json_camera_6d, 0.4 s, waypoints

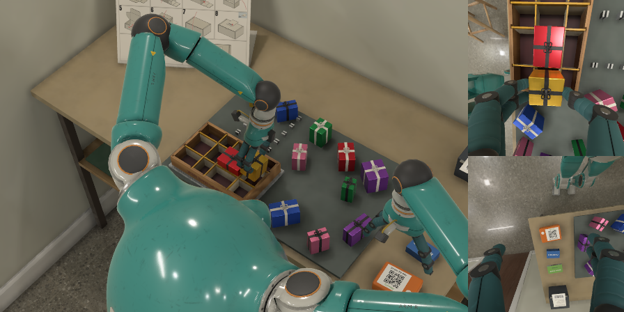R 343 190 1556, 6 64 77, -72 -51 48, 126, tips 0 -75 146, 12 74 147, -12 74 147. L 54 7 1938, -8 63 77, 62 -57 54, 48, tips 0 33 145, 12 -32 146, -12 -32 147. Base. Camera 1620, -6 -64 -77
{"right": {"position": [0.343, 0.190, 1.556], "rotation": [-0.697, 0.578, -0.425, -0.715, -0.511, 0.476], "gripper": 0.126, "thumb": [0.000, -0.075, 0.146], "index": [0.012, 0.074, 0.147], "middle": [-0.012, 0.074, 0.147]}, "left": {"position": [0.054, 0.007, 1.938], "rotation": [-0.777, -0.525, 0.347, 0.623, -0.568, 0.537], "gripper": 0.048, "thumb": [0.000, 0.033, 0.145], "index": [0.012, -0.032, 0.146], "middle": [-0.012, -0.032, 0.147]}, "base": [0.000, 0.000, 0.000]}

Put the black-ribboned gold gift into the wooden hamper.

{"right": {"position": [0.343, 0.191, 1.557], "rotation": [-0.697, 0.578, -0.425, -0.715, -0.511, 0.476], "gripper": 0.126, "thumb": [0.000, -0.075, 0.146], "index": [0.012, 0.074, 0.147], "middle": [-0.012, 0.074, 0.147]}, "left": {"position": [0.053, 0.009, 1.941], "rotation": [-0.770, -0.525, 0.361, 0.632, -0.558, 0.537], "gripper": 0.033, "thumb": [0.000, 0.020, 0.142], "index": [0.012, -0.022, 0.144], "middle": [-0.012, -0.022, 0.145]}, "base": [0.000, 0.000, 0.000]}
